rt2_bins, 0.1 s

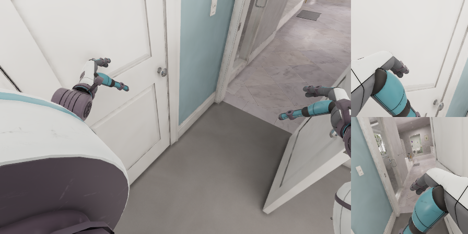R 687 40 1143, 25 72 -64, 96 -14 23, 119, tips 21 -14 152, 30 130 154, 6 130 155. L 385 632 1135, 83 12 -54, -12 -92 -38, 119, tips 21 13 152, 30 -130 154, 6 -130 154. Camera 108 53 1532, 50 46 -74, 67 -74 0

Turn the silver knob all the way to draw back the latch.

0 128 128 128 128 128 128 0 128 128 128 128 128 128 128 128 128 128 128 128 128 128 128 0 128 128 128 128 128 128 128 128 128
